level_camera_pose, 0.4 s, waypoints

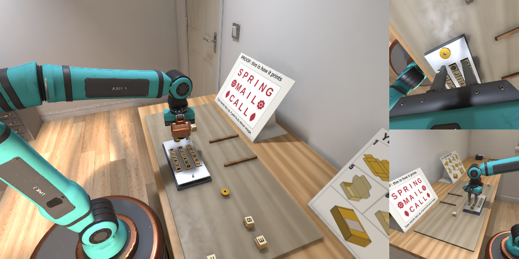R -67 515 666, 0 100 1, 99 0 12, 36. Camera 1419, -1 58 81, 100 2 0
R483629417500600501599500512036

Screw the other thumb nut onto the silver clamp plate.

R498629395500600500559500581036
